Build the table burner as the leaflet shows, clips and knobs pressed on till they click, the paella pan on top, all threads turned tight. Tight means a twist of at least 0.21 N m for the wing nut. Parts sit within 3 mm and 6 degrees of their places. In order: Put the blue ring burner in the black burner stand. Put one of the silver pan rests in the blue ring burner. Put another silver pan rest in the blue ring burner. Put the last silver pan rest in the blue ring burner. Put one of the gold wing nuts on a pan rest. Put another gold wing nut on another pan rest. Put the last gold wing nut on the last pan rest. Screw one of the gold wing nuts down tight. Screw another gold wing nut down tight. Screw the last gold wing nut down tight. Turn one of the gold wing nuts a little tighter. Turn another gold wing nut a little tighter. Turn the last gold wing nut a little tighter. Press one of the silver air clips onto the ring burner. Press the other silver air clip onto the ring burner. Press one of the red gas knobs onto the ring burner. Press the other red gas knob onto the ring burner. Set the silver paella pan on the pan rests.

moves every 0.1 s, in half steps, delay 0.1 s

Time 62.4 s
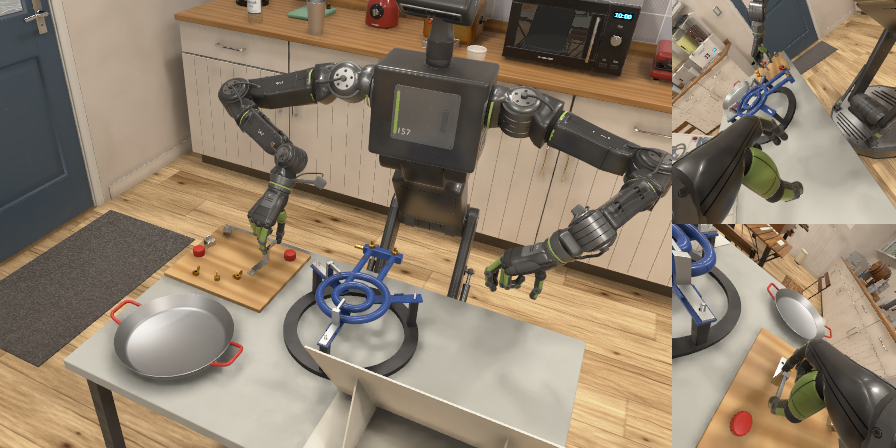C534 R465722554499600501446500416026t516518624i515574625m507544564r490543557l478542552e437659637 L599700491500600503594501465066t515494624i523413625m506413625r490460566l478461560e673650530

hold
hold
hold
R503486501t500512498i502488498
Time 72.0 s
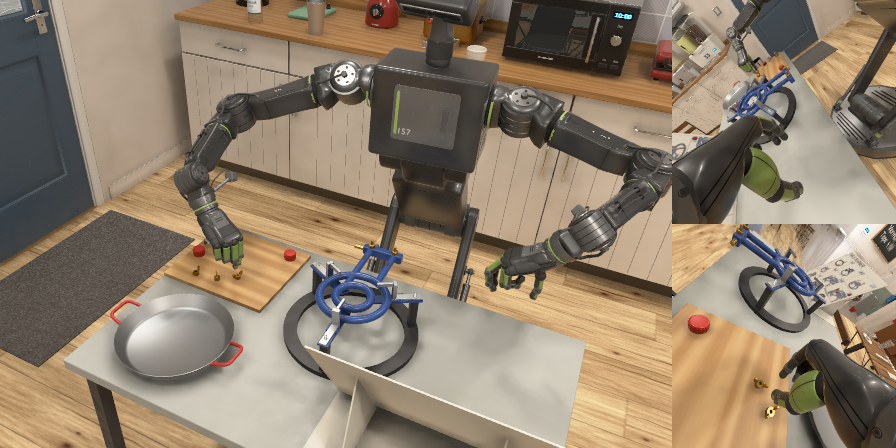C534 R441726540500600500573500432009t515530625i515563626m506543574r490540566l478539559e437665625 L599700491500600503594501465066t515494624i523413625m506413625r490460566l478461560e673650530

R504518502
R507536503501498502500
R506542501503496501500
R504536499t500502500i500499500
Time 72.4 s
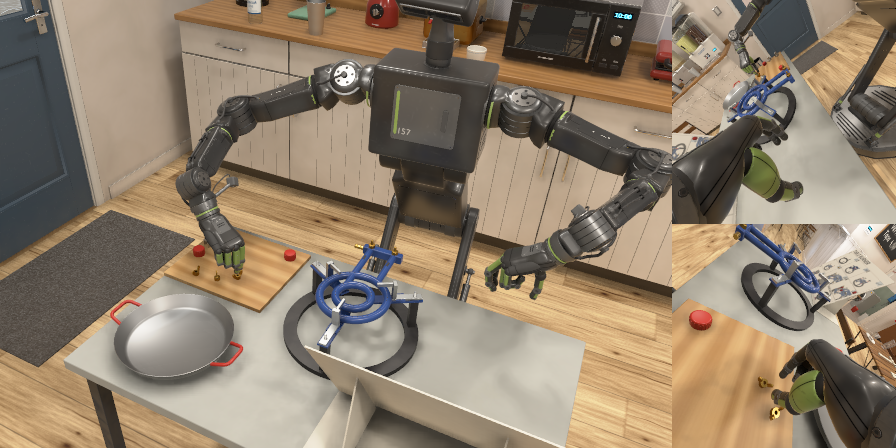C534 R442730540500600501574501432009t515530625i515563626m506543574r490540566l478539559e437666624 L599700491500600503594501465066t515494624i523413625m506413625r490460566l478461560e673650530

R503530501500498500500
R501522502
hold
R501504502
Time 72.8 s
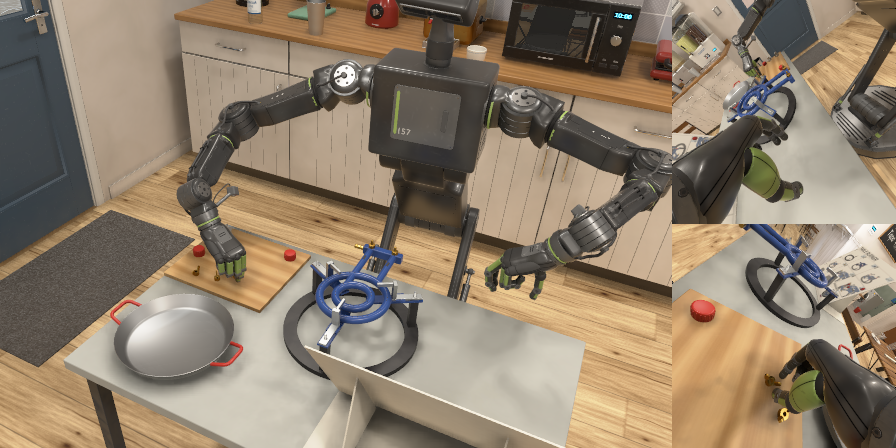C534 R442736540500600501575501434007t515531625i515563626m506543574r490540566l478539559e439669623 L599700491500600503594501465066t515494624i523413625m506413625r490460566l478461560e673650530

R501500502t500507499i500495500
hold
Ri500494500
Rt500504500i501494500
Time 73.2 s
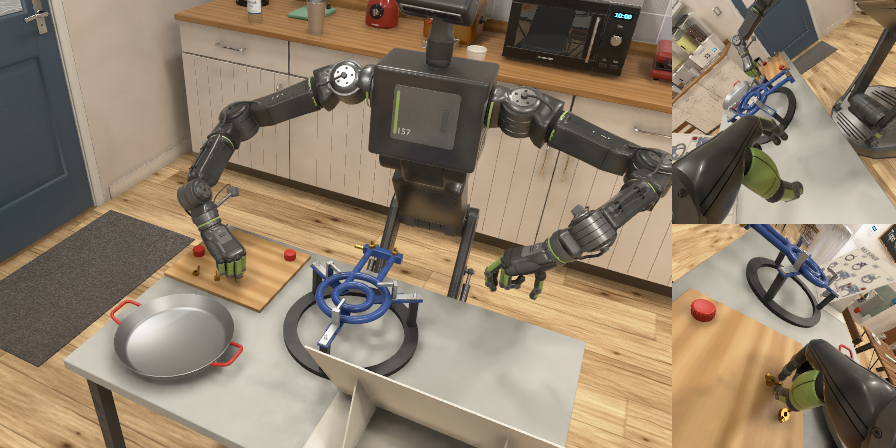C534 R442737540500600501575501434000t515537624i516559626m506543574r490540566l478539559e439670623 L599700491500600503594501465066t515494624i523413625m506413625r490460566l478461560e673650530

Rt500503500i501494500
Rt500503500i501494499
Rt500500499i500497499
Rt501505498i501494498m500500499r500500499
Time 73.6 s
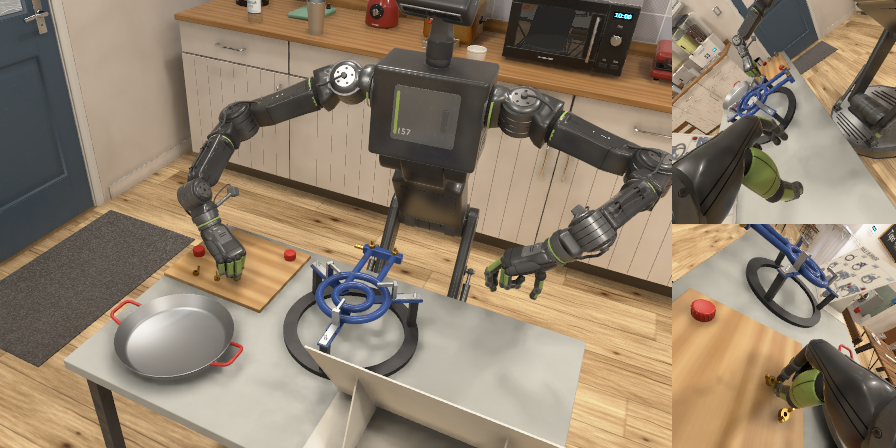C534 R442736540500600501575501434000t515539625i516554626m506543574r490540566l478539559e439670623 L599700491500600503594501465066t515494624i523413625m506413625r490460566l478461560e673650530

Rt501510497i501491497m500500497r500500497l501501498
Rt501512496i502489496
Rm500500497r500500497l501501497
Rt501511496i502488495m500500497r500500497
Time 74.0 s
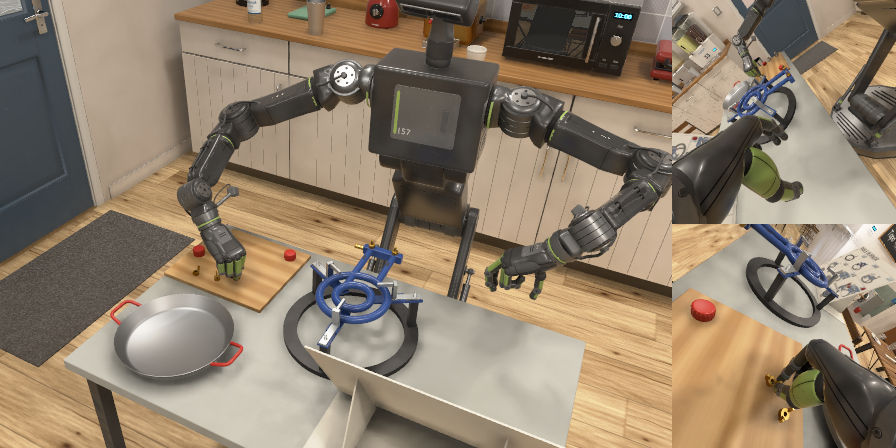C534 R442736540500600501575501434000t515540624i516553626m506543572r490540563l479540557e439670623 L599700491500600503594501465066t515494624i523413625m506413625r490460566l478461560e673650530

Rm500500497l500500498
Rm500500497r500500497l500500498
hold
R500498500m500500497r500501497l500501498
R501486502
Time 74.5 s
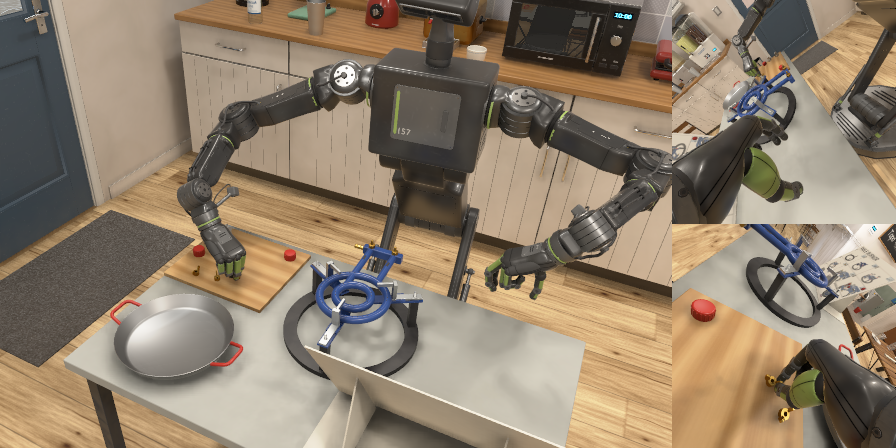C534 R442737540500600501575501434000t515540624i516553625m507543568r490540560l479540554e439670623 L599700491500600503594501465066t515494624i523413625m506413625r490460566l478461560e673650530

R503472498500502500500m500500497r500501498l500501498
R516454480500508500500
R533444459500516500500m500501498r500501498l500501498
R550448438500526500500
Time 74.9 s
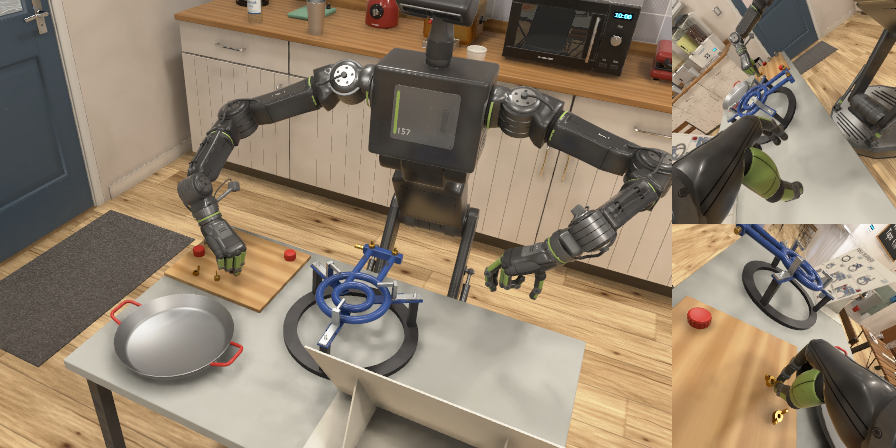C534 R443731538500600501573501432000t515540624i516553625m507543565r490541558l478541552e438668623 L599700491500600503594501465066t515494624i523413625m506413625r490460566l478461560e673650530

R562458426500532500500
R566464419499534498500i502489496m500501499r499501499
R567466416499536498500
R570468416500536500500e515506431
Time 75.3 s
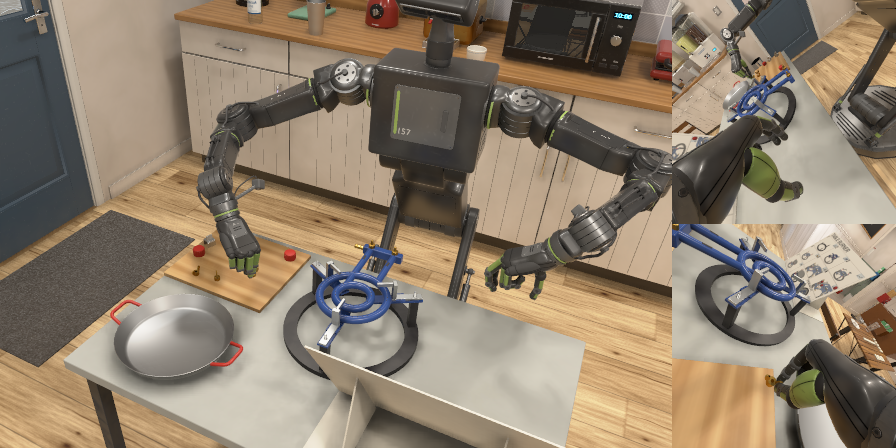C534 R454722525500600502559502420000t515540624i516553625m507544564r490542556l478542551e439669615 L599700491500600503594501465066t515494624i523413625m506413625r490460566l478461560e673650530

R570468416500536500500
R568470415499536498500
R567474416499538498500
R567474416500538500500
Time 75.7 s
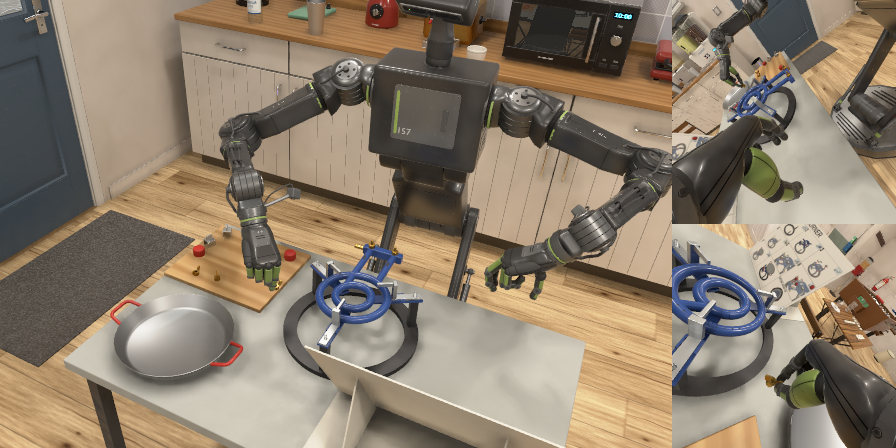C534 R470715504501600502533502406000t515540624i517553626m507545563r490542556l478542551e443670598 L599700491500600503594501465066t515494624i523413625m506413625r490460566l478461560e673650530

R568476415498536501500
R568478415498536501500
R568482417500536500500
R565484420499534498500
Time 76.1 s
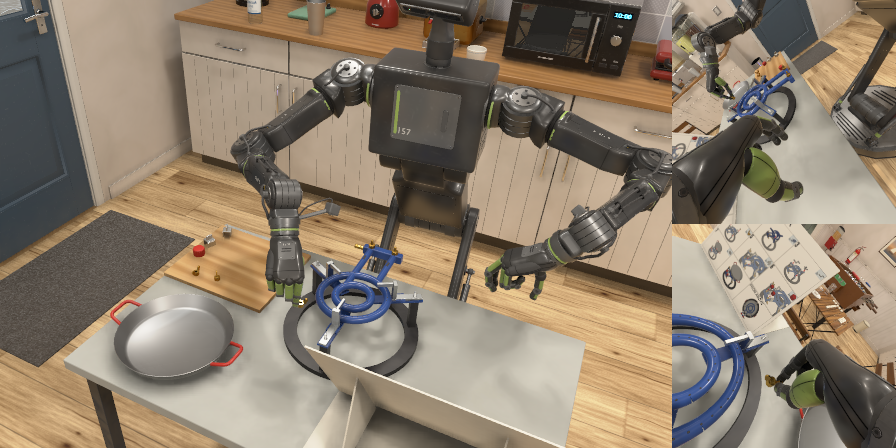C534 R483710487500600501510501400000t515540624i517553626m507545563r490542556l478542551e454672578 L599700491500600503594501465066t515494624i523413625m506413625r490460566l478461560e673650530

R558492428500532500500
R537504454500522500500
R517514479498510501500
R504514495498504501500
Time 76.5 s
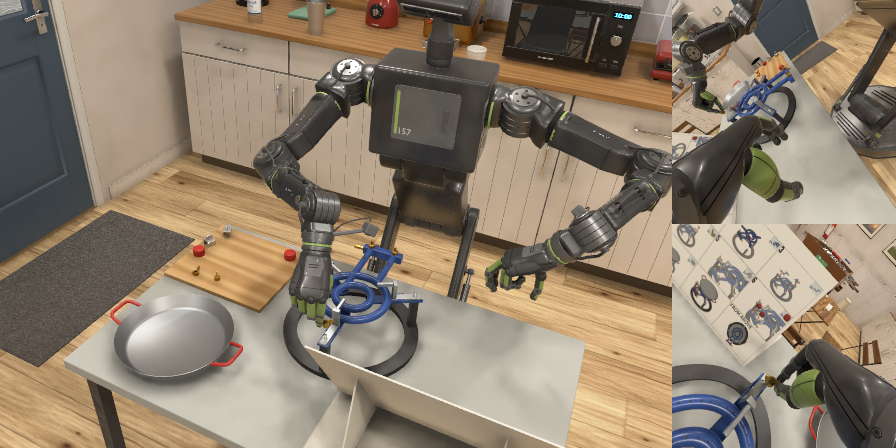C534 R497708470501600501485502401000t515540624i517553626m507545563r490542556l478542551e469670563 L599700491500600503594501465066t515494624i523413625m506413625r490460566l478461560e673650530

R501506502t503511497i502488496r500501500
hold
hold
hold
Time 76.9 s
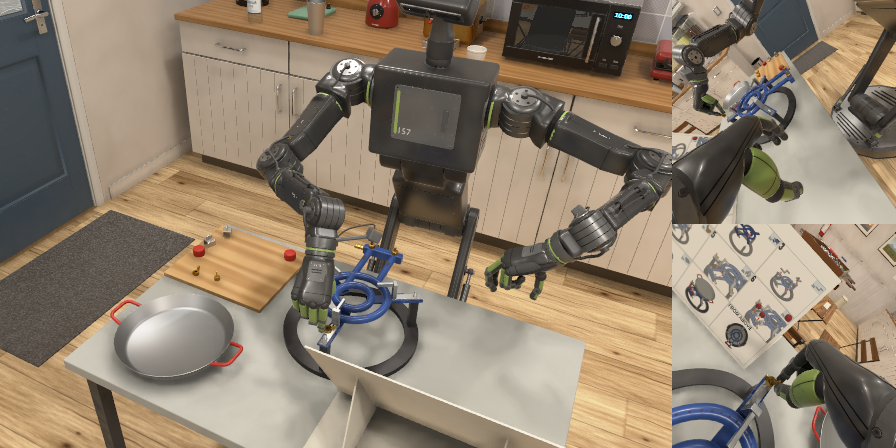C534 R498710469500600501483501401000t516540624i517553626m507545563r490543556l478542551e471671562 L599700491500600503594501465066t515494624i523413625m506413625r490460566l478461560e673650530

hold
R497500502
hold
hold
hold
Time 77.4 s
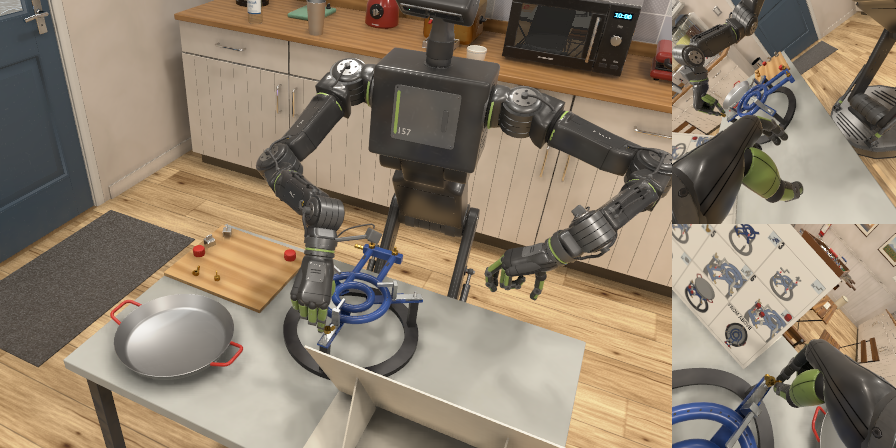C534 R497710469500600501483501401000t516540624i517553626m507545563r490543556l478542551e471671562 L599700491500600503594501465066t515494624i523413625m506413625r490460566l478461560e673650530

R498506504
R496512505501500502500
R495514503
R497510502
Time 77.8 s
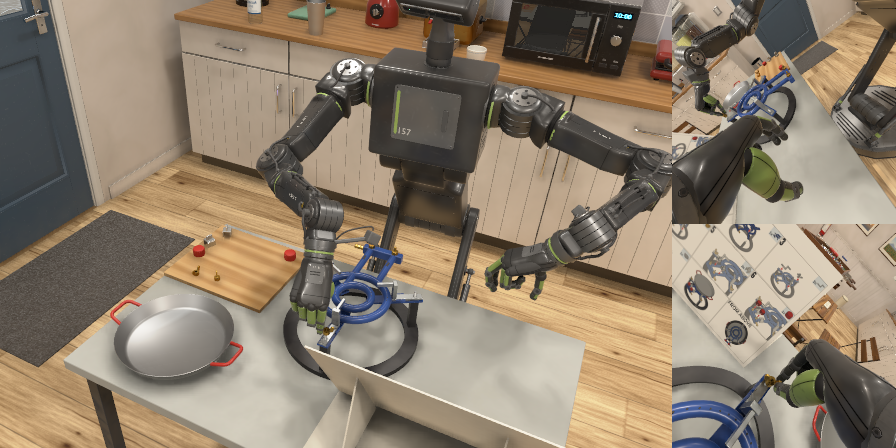C534 R497711469500600501483501401000t516540624i517553626m507545563r490543556l478542551e471671563 L599700491500600503594501465066t515494624i523413625m506413625r490460566l478461560e673650530

R498508504
R499508503
hold
hold
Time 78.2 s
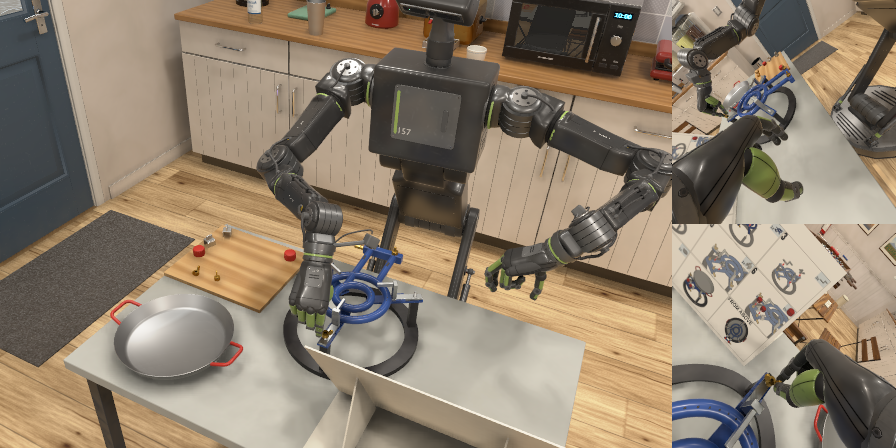C534 R496713469500600501483501401000t516540624i517553626m507545563r490543556l478542551e471672563 L599700491500600503594501465066t515494624i523413625m506413625r490460566l478461560e673650530

hold
hold
R499500503
R499502503t501508497i501491497
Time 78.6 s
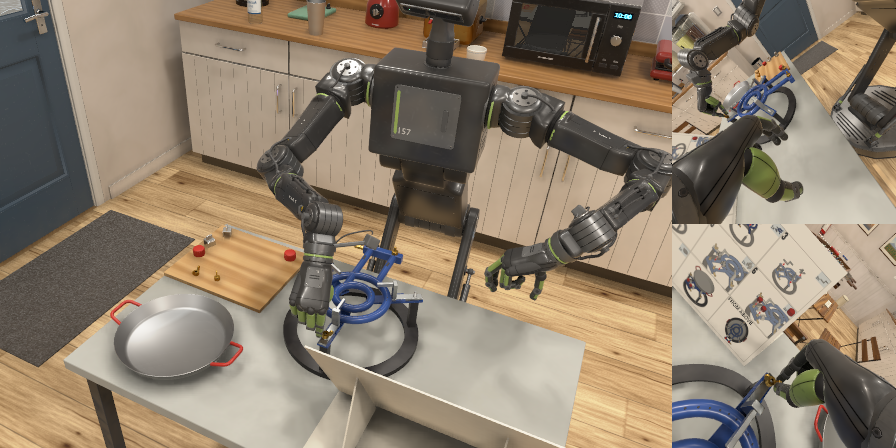C534 R496713469499600501483501401000t516540624i517553626m507545563r490543556l478542551e471672563 L599700491500600503594501465066t515494624i523413625m506413625r490460566l478461560e673650530

Rt500503499i500497499
R499502503t500499500i500501500
Rt500497500i500503500
Rt501495500i500505500
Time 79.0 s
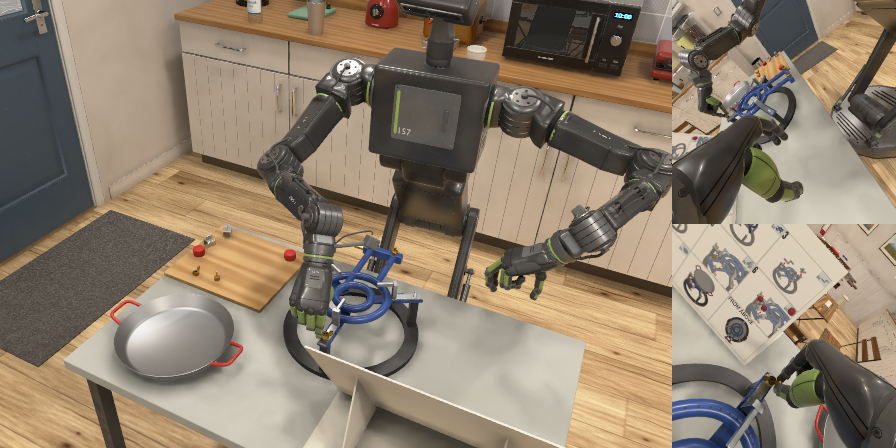C534 R496714469500600501483501401000t515539625i516555626m507545563r490543556l478542551e471672563 L599700491500600503594501465066t515494624i523413625m506413625r490460566l478461560e673650530

Rt500490500i499510499m500498503r500498503l501498502
Rt500493500i499508499m500499503r500497504l500499503
Ri499505500m500499507r500499505l501498506
Ri499501500m500500504r500499503l500499503
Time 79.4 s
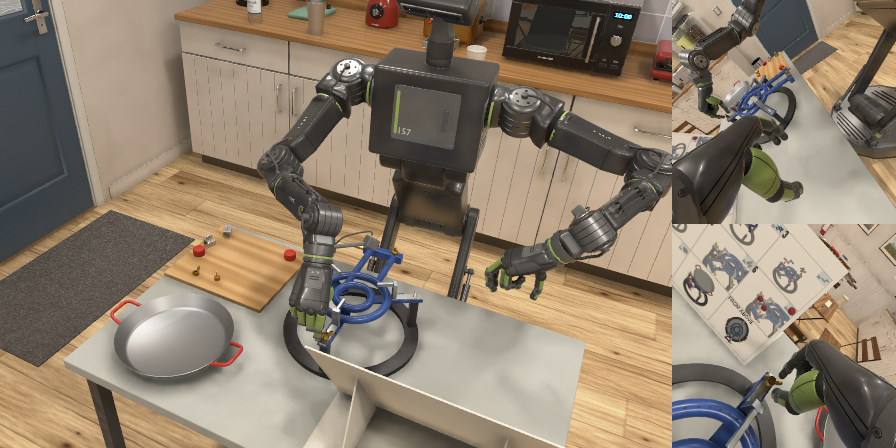C534 R496714469499600501483501401008t515531624i516563625m507544566r490541559l478541553e471672563 L599700491500600503594501465066t515494624i523413625m506413625r490460566l478461560e673650530

Rr500500502l501498503
R499496503i500499500m500500502r500500502l501499503
R499484503r500500502e493486497
R494472506500498500500t500499500i500501500m500500502r500500502l500500502
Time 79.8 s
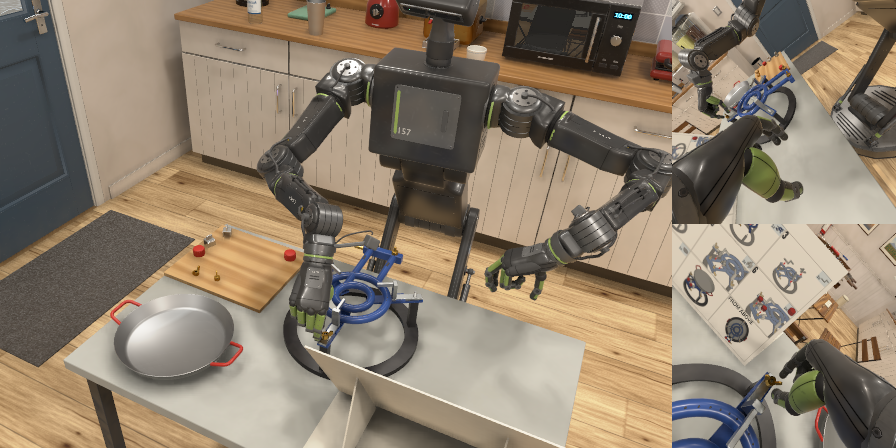C534 R496713469500600501483501401009t515530624i515564626m507544570r490541562l479539558e471672563 L599700491500600503594501465066t515494624i523413625m506413625r490460566l478461560e673650530

R471470529500490500500m500500502r500500502
R442476554500482500500m499500502r500500502l500500501
R416492576500474500500m499500502r500500502
R404504587500470500500m500500502
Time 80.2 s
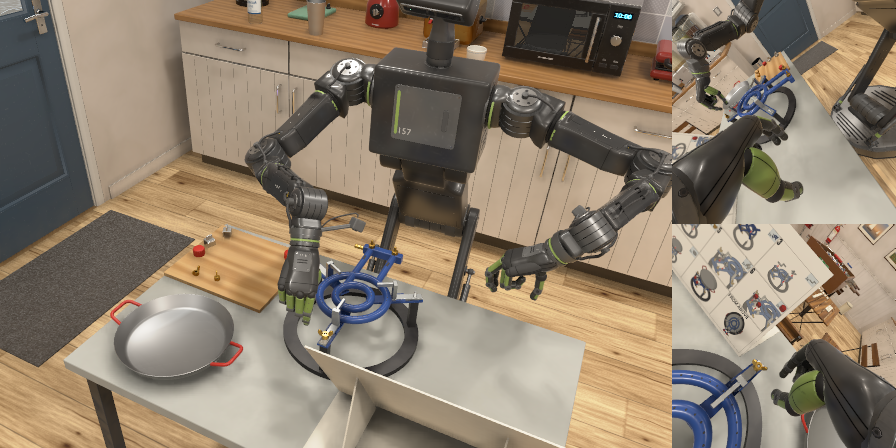C534 R488708477499600501492501400010t515529624i515565625m506543572r490541565l479539559e463670568 L599700491500600503594501465066t515494624i523413625m506413625r490460566l478461560e673650530

R400514592501468502500m500500502
R402516591501466502500
R402518591500466500500
R400520592500468500500
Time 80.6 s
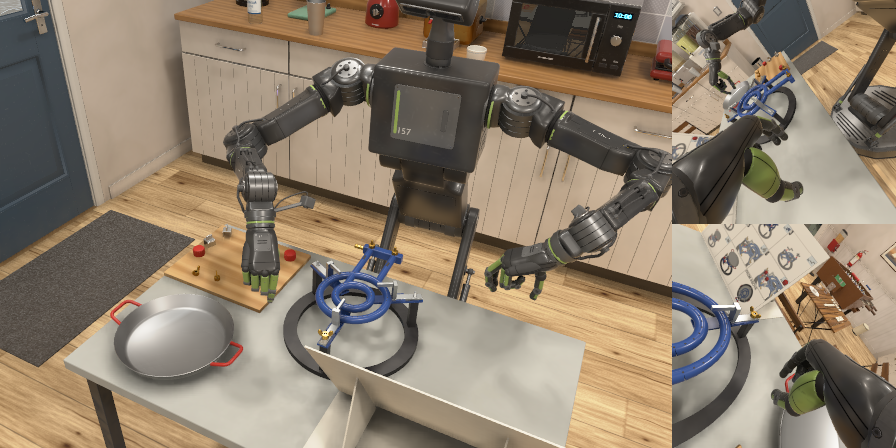C534 R467711496498600501516501401010t515529624i515565625m506543574r490541566l479539560e447670589 L599700491500600503594501465066t515494624i523413625m506413625r490460566l478461560e673650530

R399522590500468500500e463478589
R400522589500468500500
R402524588500468500500
R402526588500468500500
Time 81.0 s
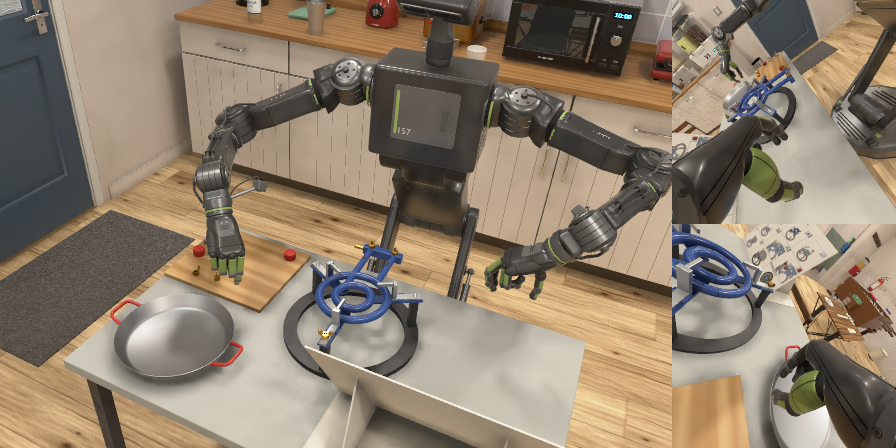C534 R445715515498600500539501408010t515529624i515565625m506543574r490541566l479539560e439666609 L599700491500600503594501465066t515494624i523413625m506413625r490460566l478461560e673650530

R402528588501468502500
R404528587501468502500
R413530579500470500500
R425528568498474501500
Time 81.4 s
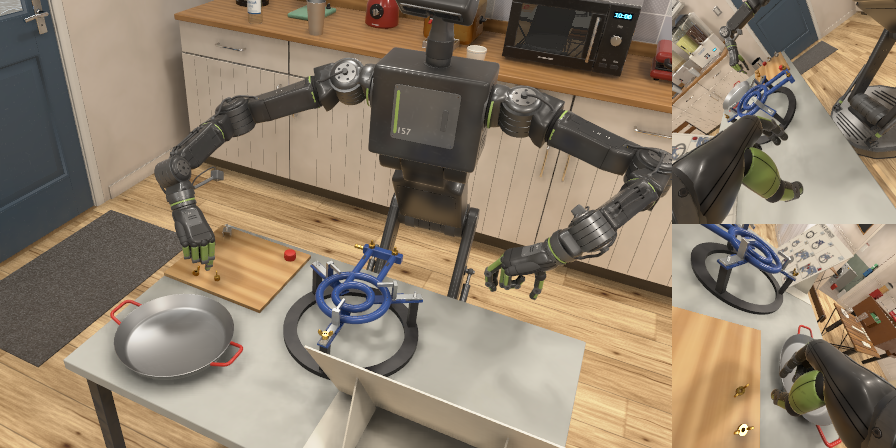C534 R424721534498600500559501419010t515529624i515565625m506543574r490541566l479539560e437665619 L599700491500600503594501465066t515494624i523413625m506413625r490460566l478461560e673650530

R450526547501482502500
R470518527501490502500
R488510510
hold
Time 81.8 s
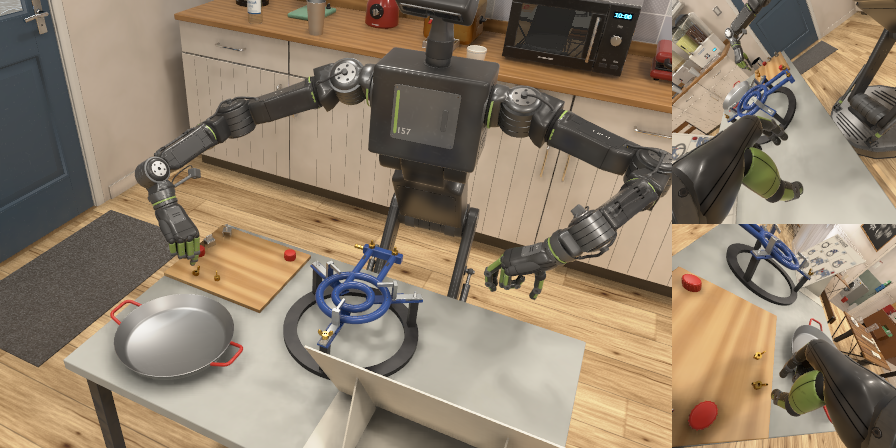C534 R415726543498600499568501427010t515529624i515565625m506543574r490541566l479539560e437666619 L599700491500600503594501465066t515494624i523413625m506413625r490460566l478461560e673650530

R501500502
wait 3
R502500499
hold
hold
